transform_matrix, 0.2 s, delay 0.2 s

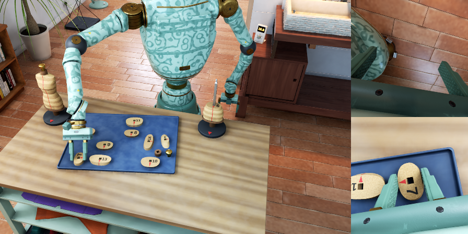R 576 -590 862, 63 -16 -76, -25 -97 -1, 41. L 12 358 462, 0 0 -100, 47 88 0, 110. Base. Camera 1567 -459 1862, -73 21 -65, 28 96 0
right matrix: 0.737 -0.252 0.628 0.576 -0.199 -0.968 -0.156 -0.590 0.647 -0.010 -0.763 0.862; gripper: 0.041
left matrix: -0.881 0.473 -0.003 0.012 0.473 0.881 -0.001 0.358 0.002 -0.002 -1.000 0.462; gripper: 0.110
base: 0.000 0.000 0.000

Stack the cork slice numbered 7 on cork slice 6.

right matrix: 0.733 -0.269 0.624 0.574 -0.211 -0.963 -0.167 -0.585 0.646 -0.009 -0.763 0.885; gripper: 0.035
left matrix: -0.881 0.473 -0.003 0.012 0.473 0.881 -0.001 0.358 0.002 -0.003 -1.000 0.462
